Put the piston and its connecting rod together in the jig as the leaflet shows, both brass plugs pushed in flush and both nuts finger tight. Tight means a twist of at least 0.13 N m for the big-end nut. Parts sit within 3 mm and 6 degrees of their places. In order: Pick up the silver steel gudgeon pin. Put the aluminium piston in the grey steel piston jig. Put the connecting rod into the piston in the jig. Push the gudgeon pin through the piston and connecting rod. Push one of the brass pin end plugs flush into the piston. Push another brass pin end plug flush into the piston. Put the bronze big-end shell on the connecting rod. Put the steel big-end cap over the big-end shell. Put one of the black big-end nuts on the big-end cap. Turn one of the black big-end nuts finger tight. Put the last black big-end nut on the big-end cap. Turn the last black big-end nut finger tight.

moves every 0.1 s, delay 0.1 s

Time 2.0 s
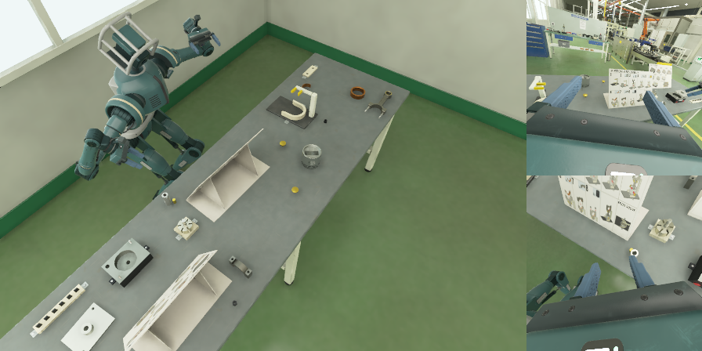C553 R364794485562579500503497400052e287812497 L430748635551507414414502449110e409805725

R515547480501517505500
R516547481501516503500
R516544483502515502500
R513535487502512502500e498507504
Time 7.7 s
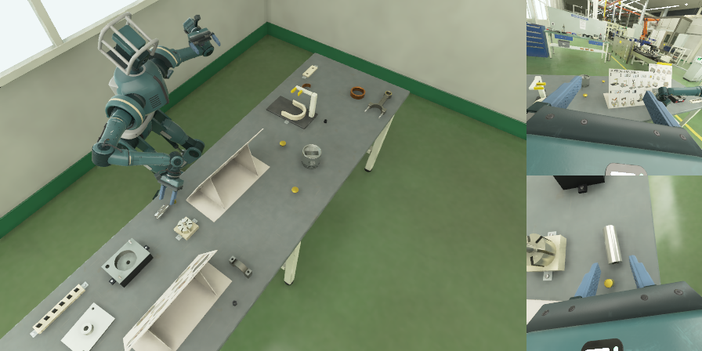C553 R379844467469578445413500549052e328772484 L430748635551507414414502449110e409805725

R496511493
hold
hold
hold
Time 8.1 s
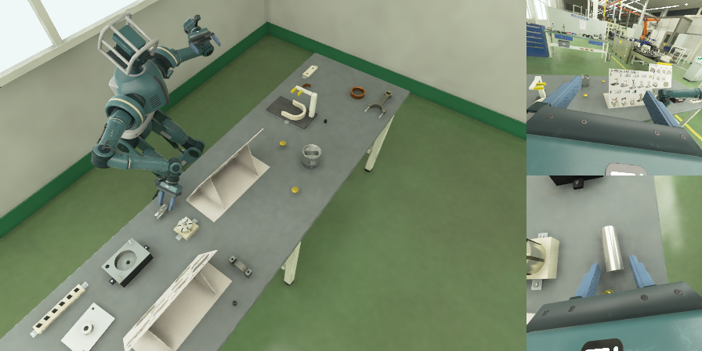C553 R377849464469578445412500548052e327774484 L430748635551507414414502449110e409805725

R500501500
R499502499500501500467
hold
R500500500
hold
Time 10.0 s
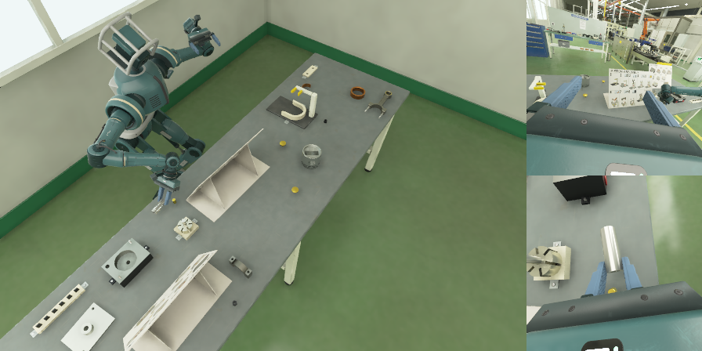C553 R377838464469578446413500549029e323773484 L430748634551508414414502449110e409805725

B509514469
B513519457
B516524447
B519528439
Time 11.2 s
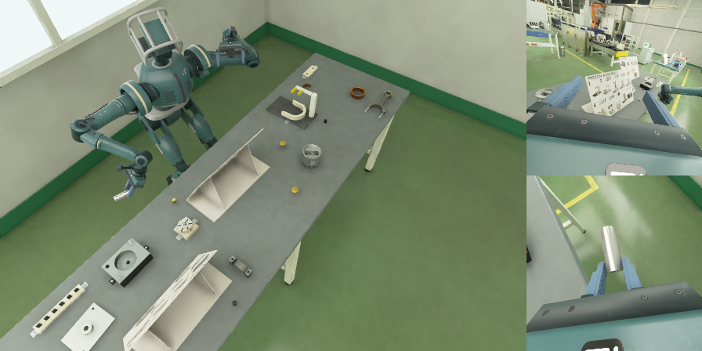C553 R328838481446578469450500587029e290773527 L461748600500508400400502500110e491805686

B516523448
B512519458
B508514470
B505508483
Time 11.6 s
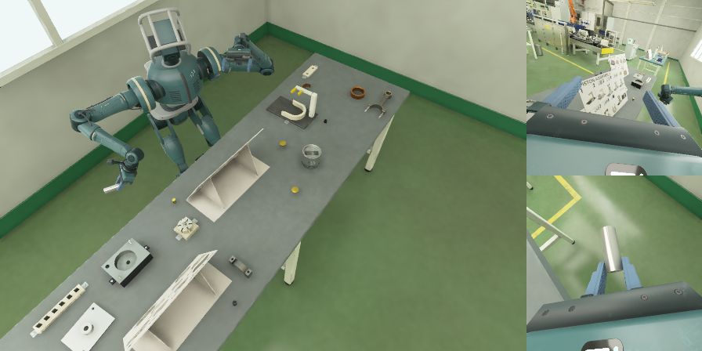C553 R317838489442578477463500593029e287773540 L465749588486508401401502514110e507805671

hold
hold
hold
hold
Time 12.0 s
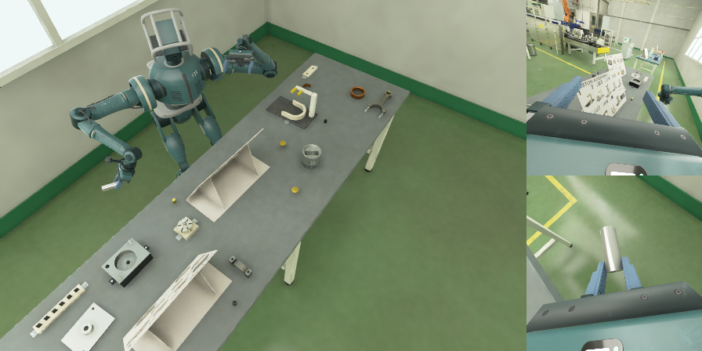C553 R315838490441578478465500594029e287773540 L466748586484508402401502516110e508805670

hold
L509508495502497501500
L520516490503494501500
L530525484505492501500
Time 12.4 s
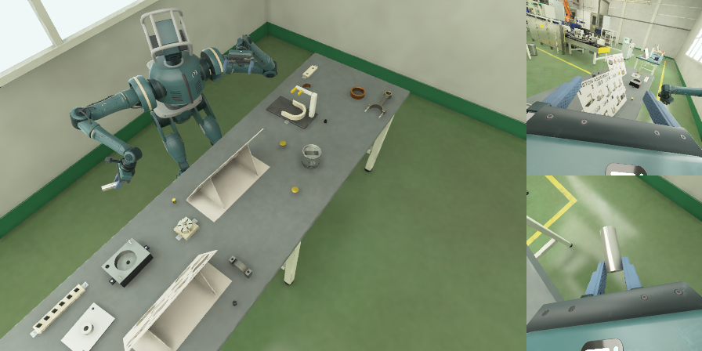C553 R315838490441578478465500594029e287773540 L467750586486508401401502514110e508805670

L536529482506490502500
L539532480506489502500
L541533480506488502500
L540534480507488502500
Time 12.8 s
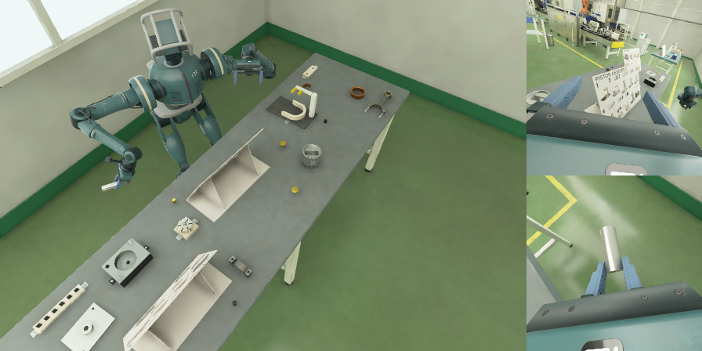C553 R315838490441578478465500594029e287773540 L481761578499516401400499501110e506811673

L540533480507488503500
L540533480507488503500
L540533481506488502500
L540533481506489502500
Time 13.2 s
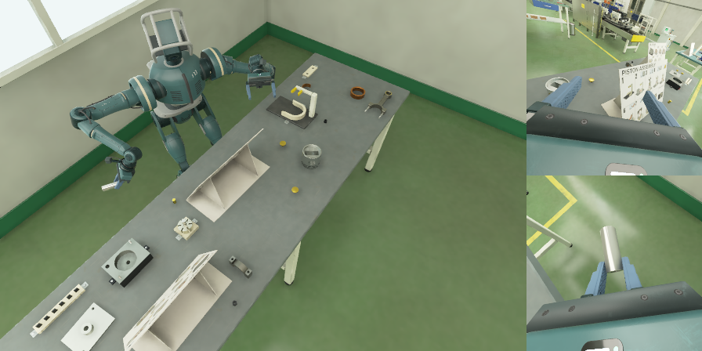C553 R315838490441578478465500594029e287773540 L498776569515526405401496484110e505814673

L540533481507489503500
L540533481507488503500
L540533482506488502500
L540533482506488502500
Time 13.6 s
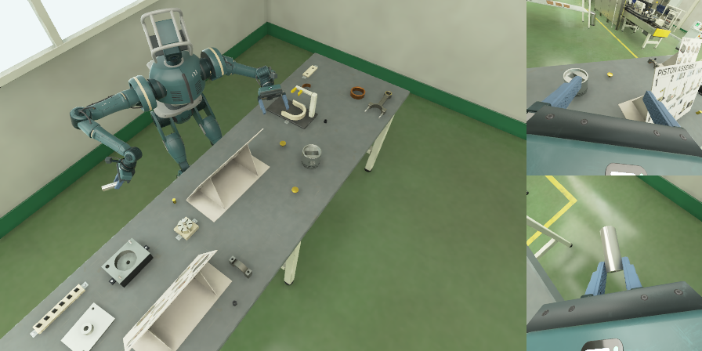C553 R315838490441578478465500594029e287773540 L516792559531537412406495465110e504818666

L540533482507488502500
L539532482507488502500
L539532482506488502500
L538531482506489503500
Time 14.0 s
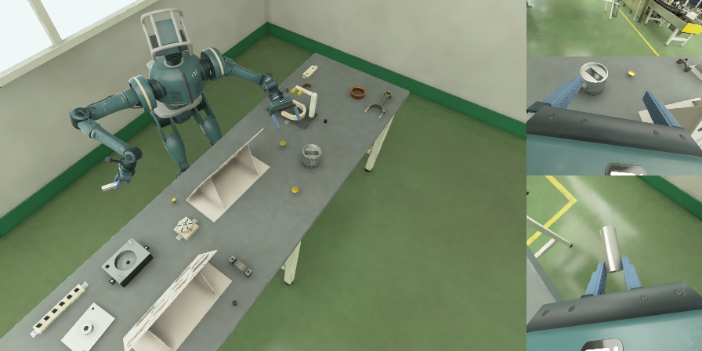C553 R315838490441578478465500594029e287773540 L533806551544547423414497450110e503821655

L536529483505489503500
L529524487504491502500
L521518491503494501500
L511508495502497500500
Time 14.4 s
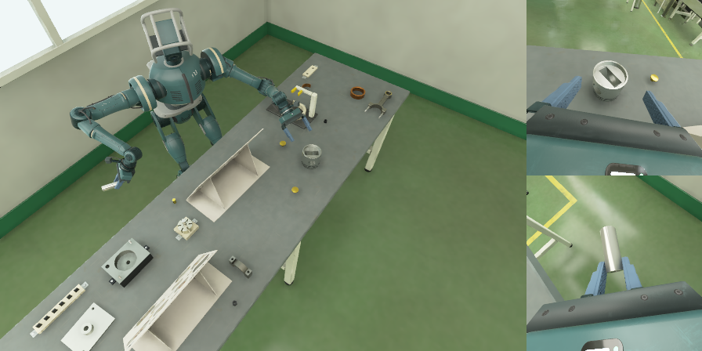C553 R315838490441578478465500594029e287773540 L546818544552554434422499438110e501821646

hold
hold
L500499500
L501501499500499500500
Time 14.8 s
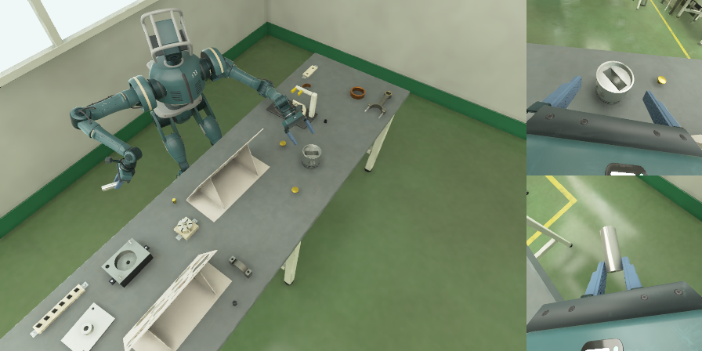C553 R315838490441578478465500594029e287773540 L548819543553555435423500437110e501821645

L503510493500498500500
L506519486500497500500
L510523484500497500500
L511520484499498500500
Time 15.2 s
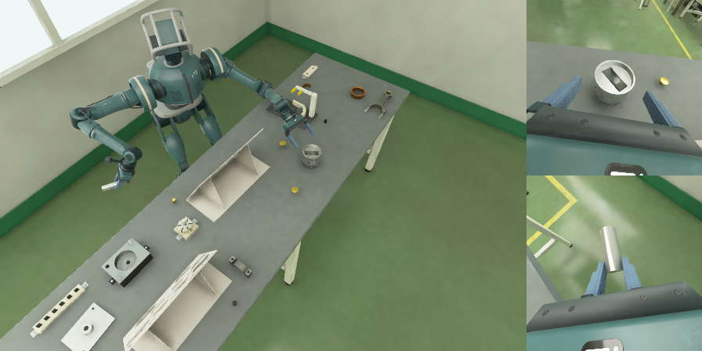C553 R315838490441578478465500594029e287773540 L550825539555555437425500434110e499822640

L513517485
L514515485
L514514486
L512512488
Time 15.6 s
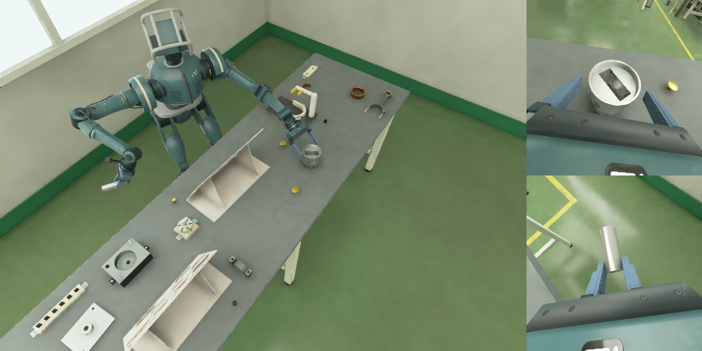C553 R315838490441578478465500594029e287773540 L555832532556554437425500434110e497822634

L507508493
hold
hold
hold
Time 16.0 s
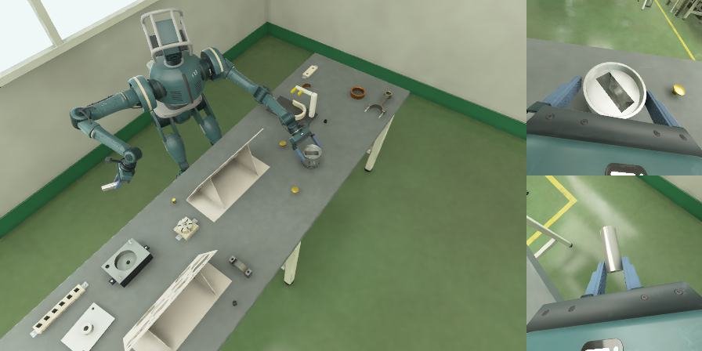C553 R315838490441578478465500594029e287773540 L557835530556554437425500434110e496821631

L501501499
L502501498500499500460
L502500498500499500460
L501500499500500500460
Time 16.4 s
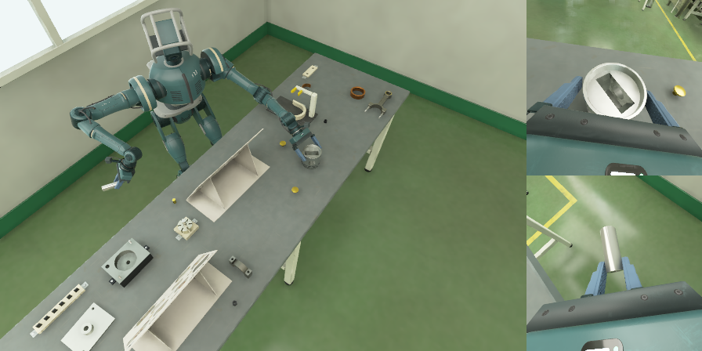C553 R315838490441578478465500594029e287773540 L558835529556554438426500433099e496821630

L500500500500500500460
L500500500500500500490
L500500500500500500490
L500498500500500500490
L500488500
L500477500
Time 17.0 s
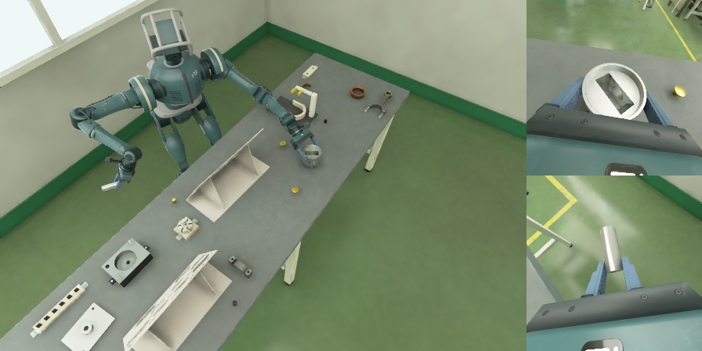C553 R315838490441578478465500594029e287773540 L558835529556555438426500433096e496820630

L500466500
L499465500
L498475501
hold
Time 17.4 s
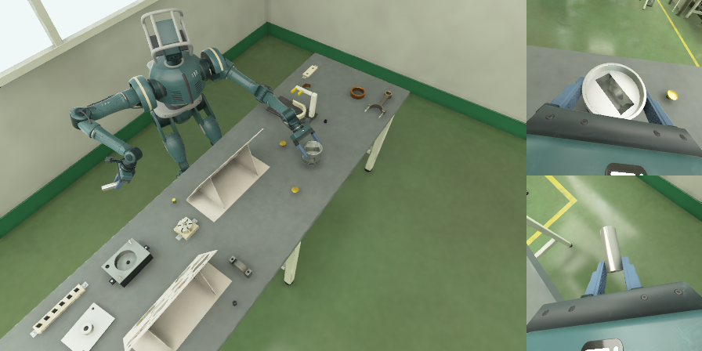C553 R315838490441578478465500594029e287773540 L558825529556555438426500433096e497816629

hold
hold
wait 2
L499494501
hold
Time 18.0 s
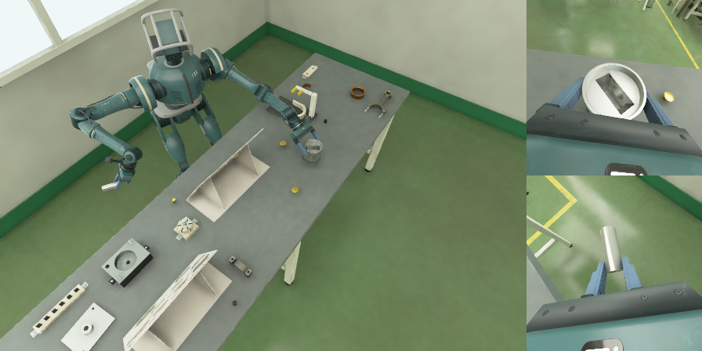C553 R315838490441578478465500594029e287773540 L558824529556555438426500433096e497816629

hold
L498495501
hold
hold
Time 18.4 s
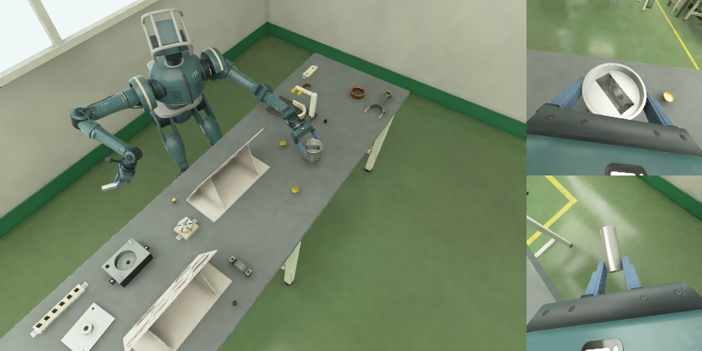C553 R315838490441578478465500594029e287773540 L558823529556555438426500433096e498816629

L489487503498500497500
L479477504497499494500e505502513
L468467506496499491500e507501516
L463462508496499489500
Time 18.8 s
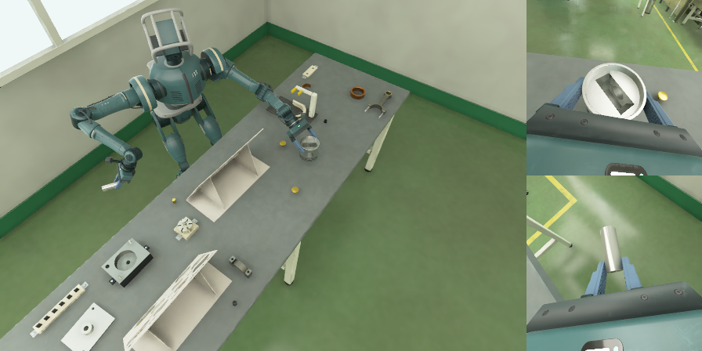C553 R315838490441578478465499594029e287773540 L552818530559550437427502432096e498817632

L461459511497500488500
L463456514497501488500e508492515
L464455518497503489500e511486518
L466455521498503489500e511485518
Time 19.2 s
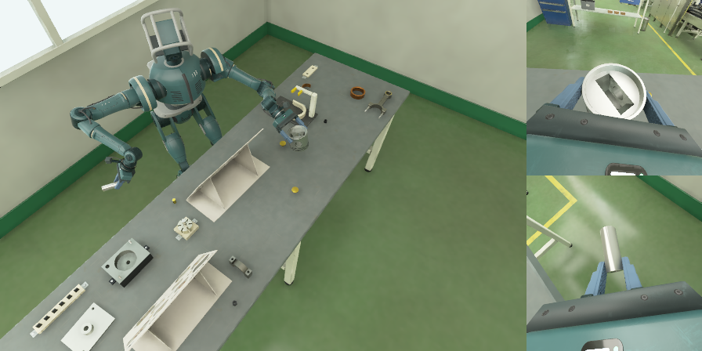C553 R315838490441578478465499594029e287773540 L537802535566538435427511432096e501816638

L467456523499504489500e509486516
L468457525499505490500e507488515
L470458530500506491500e507486517
L471460533501506492500e508484520
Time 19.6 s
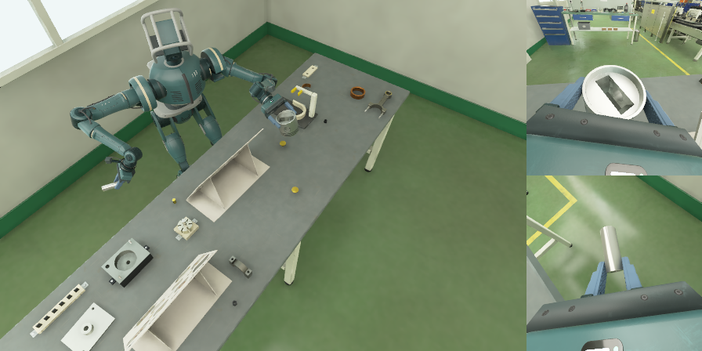C553 R315838490441578478465500594029e287773540 L522783547565527429424521438095e506809647

L474462537501507492500
L475466540502508493500
L478471545503509495500
L481477548504510497500
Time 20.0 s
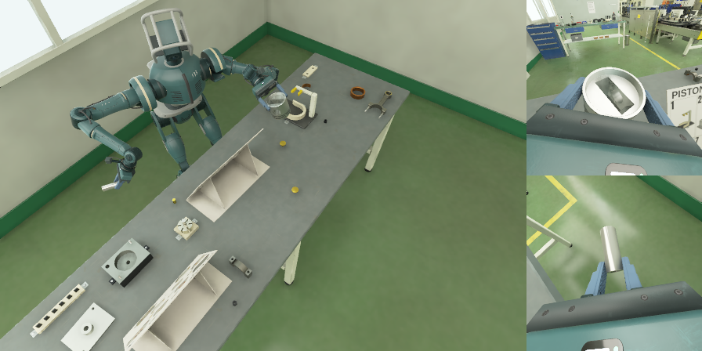C553 R315838490441578478465500594029e287773540 L513771561559525423420528447096e508804655

L485484552504510498500
L489491552504510499500
L493498543503507500500
L496501531502505500500
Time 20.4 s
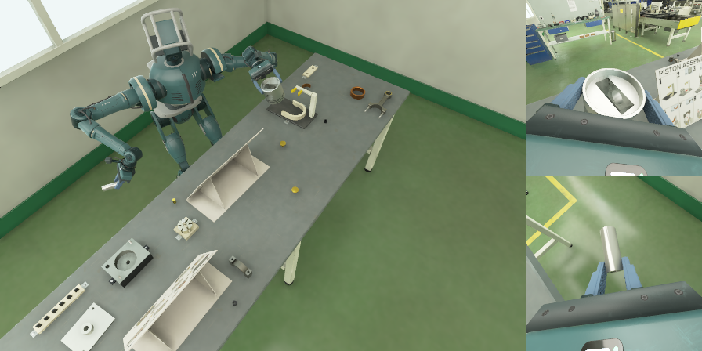C553 R315838490441578478465500594029e287773540 L507767584546530416413531463096e506795686

L498502524502504501500
L499501523503504501500e459447564
L499504528503504501500e448449559
L502512537503504503500e439463555
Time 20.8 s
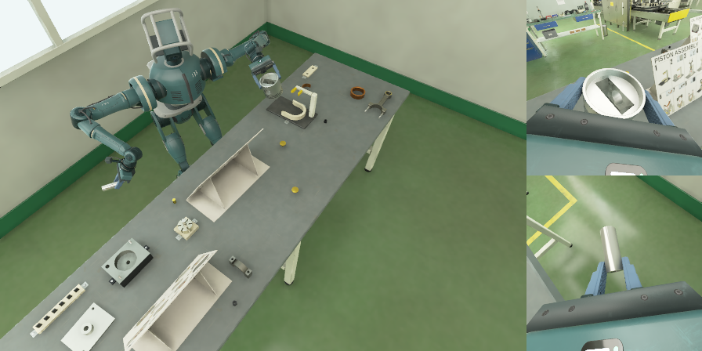C553 R315838490441578478465500594029e287773540 L506770592540534415409530470096e496781706

L505518545503504504500
L508524548503504505500
L510529546503504506500
L511534542502504507500
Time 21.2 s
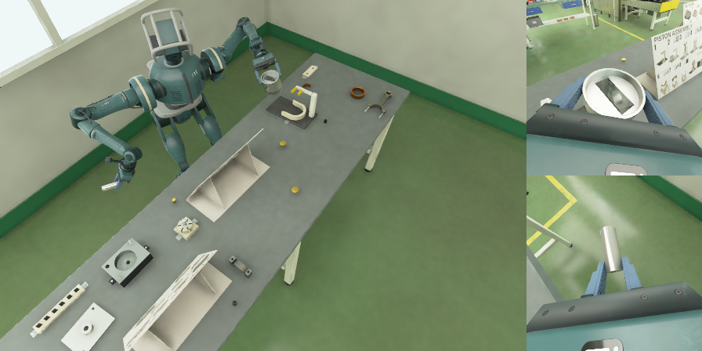C553 R315838490441578478465500594029e287773540 L508782612529543414405523480096e468774729

L511538539502503507500
L511541536503502507500
L511543533503502507500
L511545529502502507500
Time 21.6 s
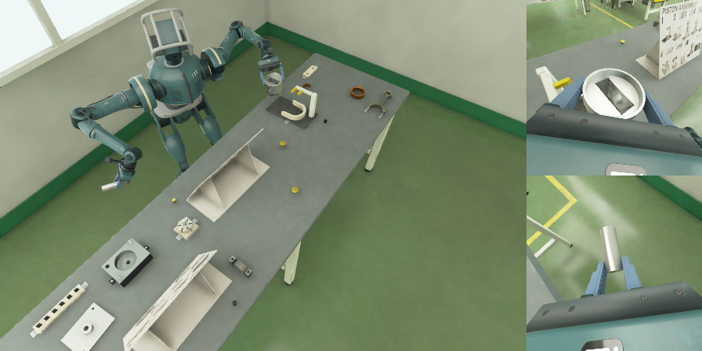C553 R315838490441578478465500594029e287773540 L513800626519549415402513485096e458783734

L511547526502502507500
L511547522502501507500
L510544519501501506500
L508535515501501505500
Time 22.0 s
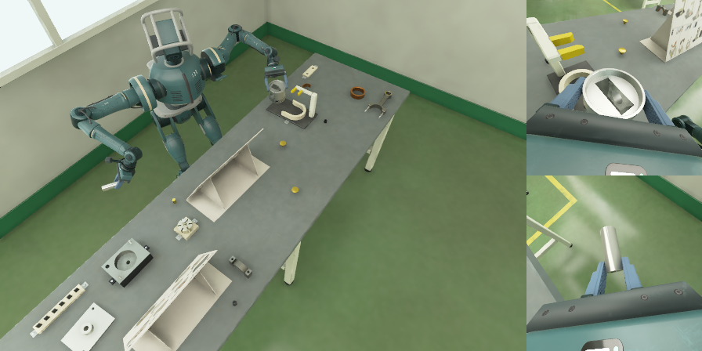C553 R315838490441578478465500594029e287773540 L517818635513553416401505488096e456788735

L506524510501500504500
L502510505
L500501502500500500500
L499497501
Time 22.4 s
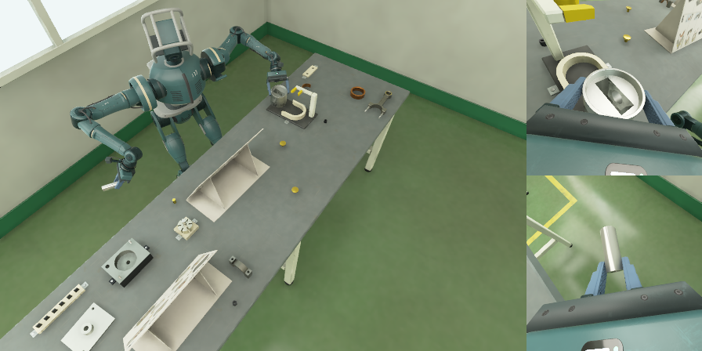C553 R315838490441578478465500594029e287773540 L520828638510554417401500488095e457790735

hold
hold
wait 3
L509500493495500500500
L519502485491500500500
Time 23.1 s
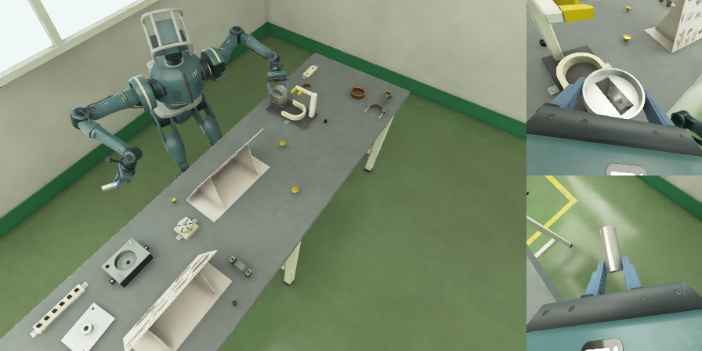C553 R315838490441578478465500594029e287773540 L520828638510554416401500488096e457790735

L525502481490500499500
L525500481491500499500
L524499482494500499500
L523498483
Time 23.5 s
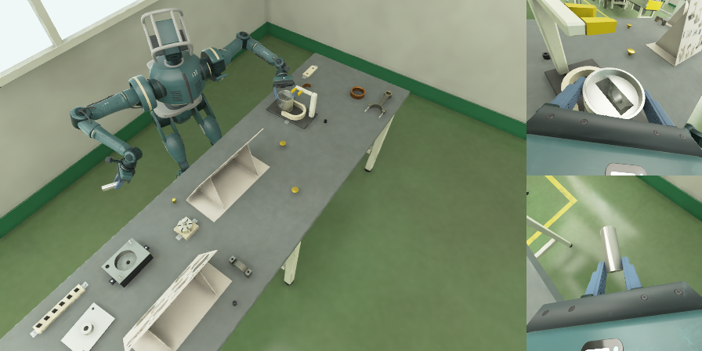C553 R315838490441578478465500594029e287773540 L531830628510542410401499489096e470797729

L522498484e524501486
L520497485e523501485
L516497488
L512498491
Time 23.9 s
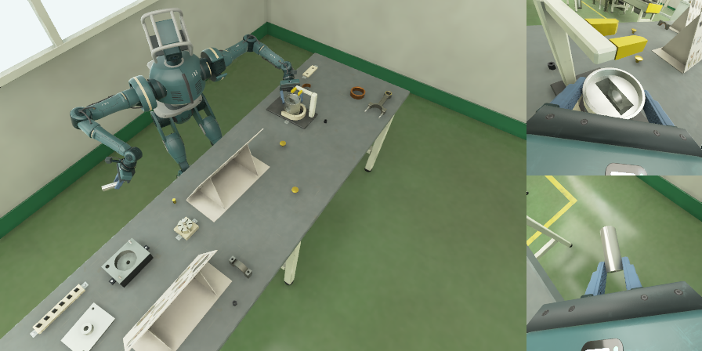C553 R315838490441578478465500594029e287773540 L540830622510542410401500489096e479797723

L509498493499500500500
L508499494
L504501497
L501502499
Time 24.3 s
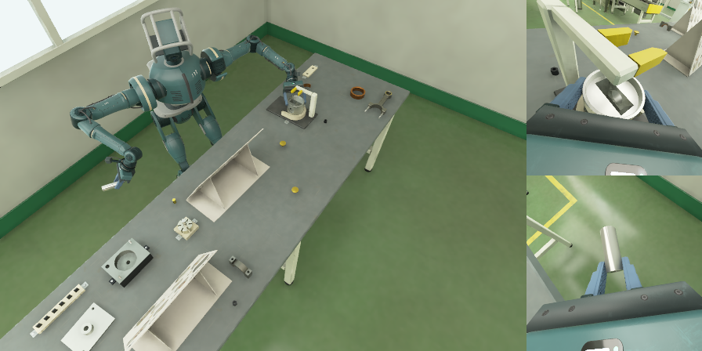C553 R315838490441578478465500594029e287773540 L543830619510541410401500489096e482797720

hold
hold
L500505499500500501514
hold
hold
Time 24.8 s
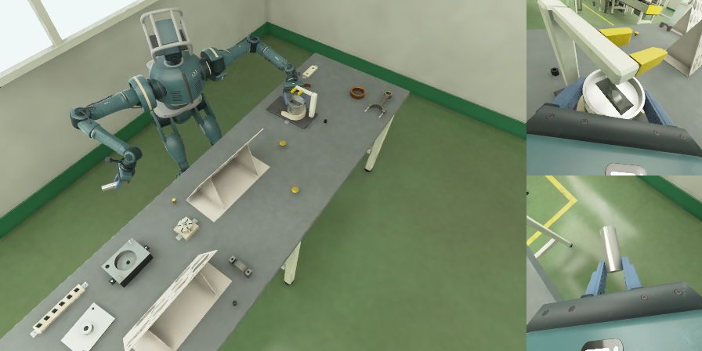C553 R315838491441578478465500594029e287773540 L543830619510541409401500489096e482797720

hold
hold
hold
L499500503
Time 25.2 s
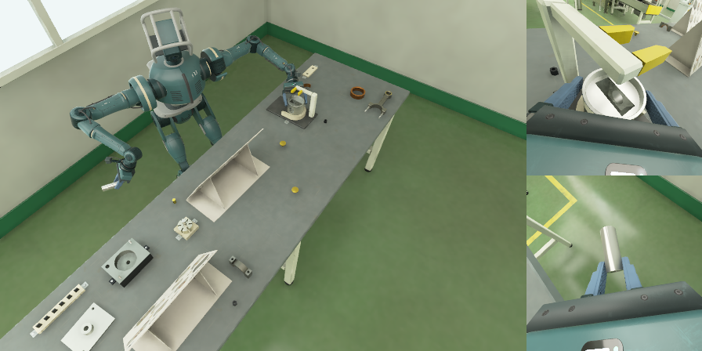C553 R315838490441578478465500594029e287773540 L543831619510541409401500489110e483797720

L498495512
L496489522
L494483534
L490481539
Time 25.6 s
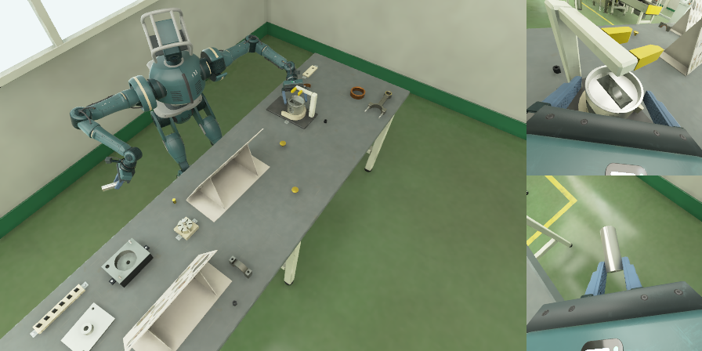C553 R315838490441578478465500594029e287773540 L542828625510541409401499489110e477797724

L478485531e467505519
L463492518e464505518
L455497507e462502517
L453499502e462499515
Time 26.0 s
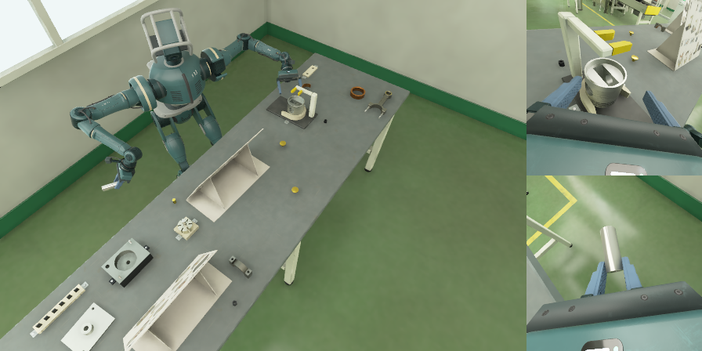C553 R315838490441578478465500594029e287773540 L531823637510541409401499489110e462799732

L460500501e468498511
L471500500e477498507
L485500500e488500503
Le496501501
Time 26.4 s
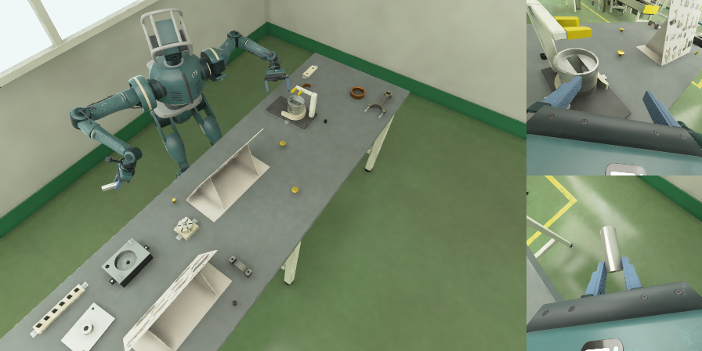C553 R315838490441578478465500594029e287773540 L516822637510541409401499489110e452798736

hold
hold
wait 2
L500501500
L501501500
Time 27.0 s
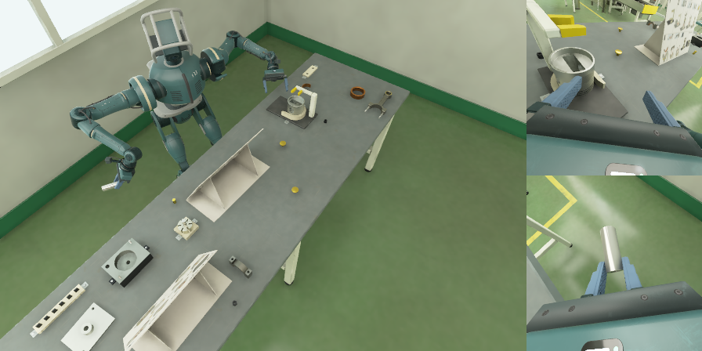C553 R315838490441578478465500594029e287773540 L516822637510541409401499489110e452798736

L501501500
hold
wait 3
B499501499
B497503499
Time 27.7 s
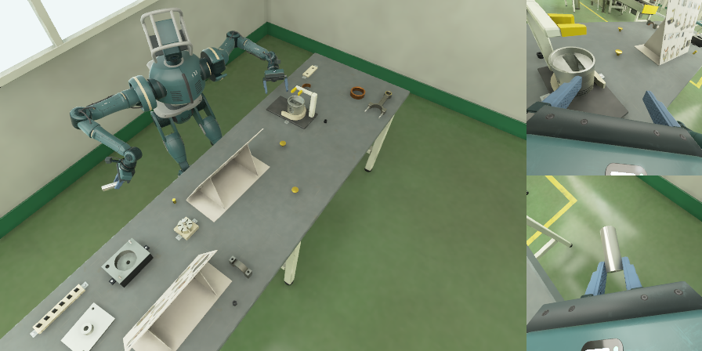C553 R315838491441578478465500594029e287773541 L516823637510541409401499489110e452798736

B495505498
B494507497
B493508495
B491510494
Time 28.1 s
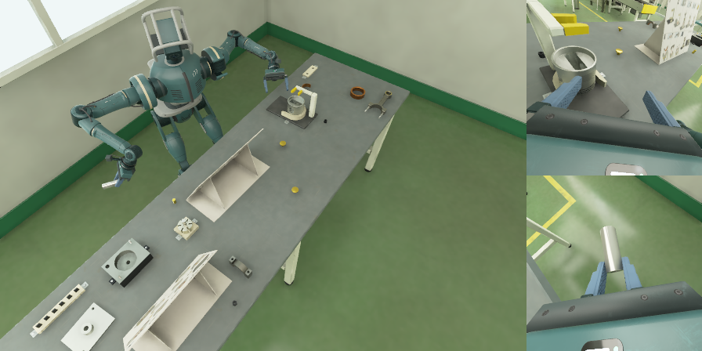C553 R315838495441578479466500594029e287773545 L517823640509541409401499490110e454798738

B490511494
B488513493
B487514492
B485516491
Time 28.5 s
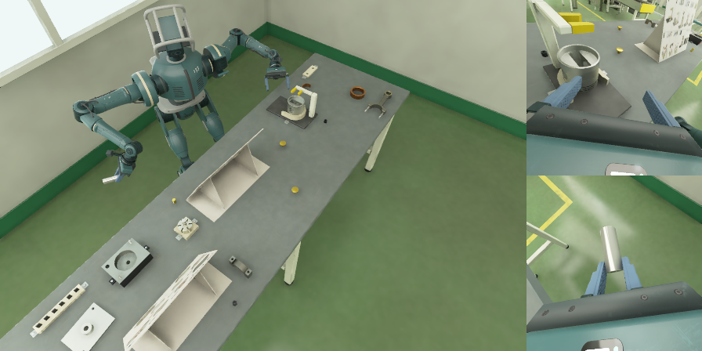C553 R314838502441578480467500595029e286773551 L518823643507541409400499492110e456798742

B484518491
B483520490
B482521489
B481522488
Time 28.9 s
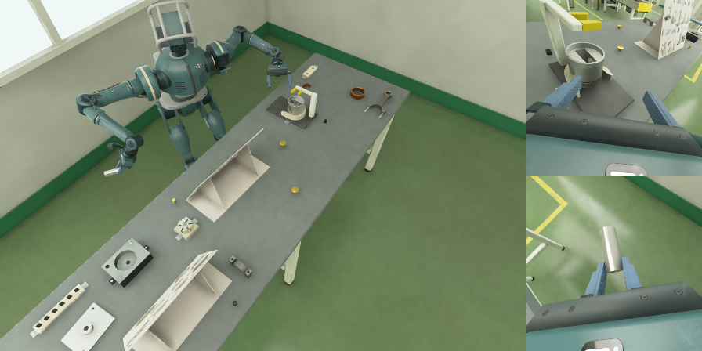C553 R312838516440578482471500596029e287773567 L521823650504541409400499495110e463798752

B479523488
B478525487
B477526486
B475528485
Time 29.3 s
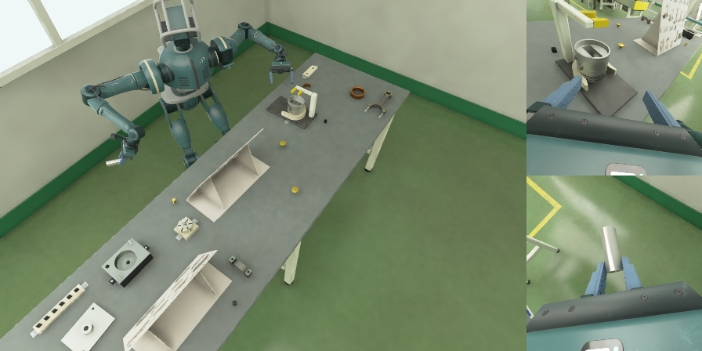C553 R311838529439578484474500597029e287773579 L525823657501541409400499498110e469798759

B474529485
B473530485
B473531484
B472533483
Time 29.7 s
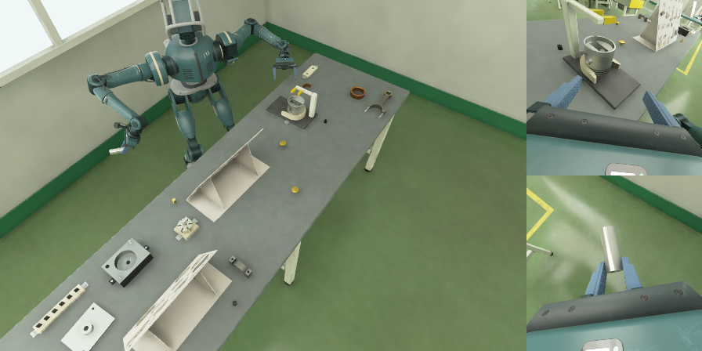C553 R310838551439578487479500598029e289773605 L530823668496541409400499503110e481798774

B471534482
B470535481
B469535481
B468536481
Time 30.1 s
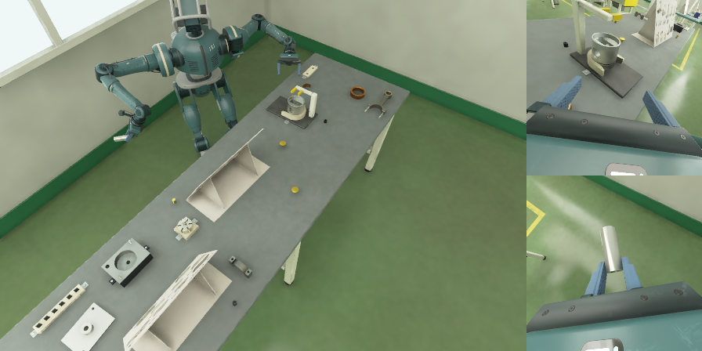C553 R311838571438578490484500599029e292773622 L536823677492541409400499508110e490798784

B467537481
B466538480
B466539479
B466540479
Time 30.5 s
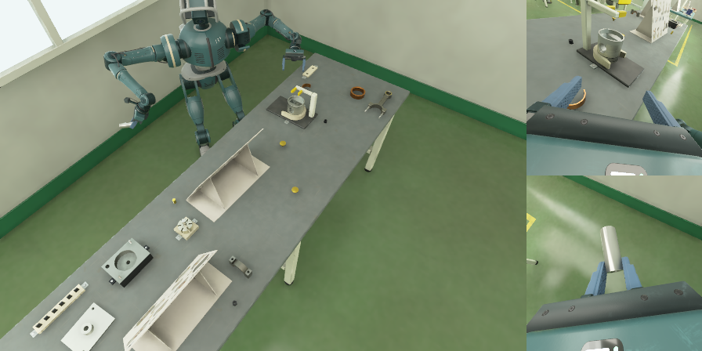C553 R313838599438578494490500600029e298773654 L544823690486541410401499515110e508798801

B465540479
B464541479
B464542478
B464542478
